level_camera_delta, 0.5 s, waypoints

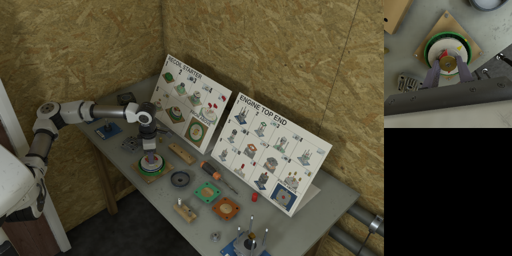R -169 989 995, 0 100 0, 13 0 -99, 35. Base. Camera 1886, 0 64 77, 100 0 0

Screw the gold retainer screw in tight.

R500495500500500500515
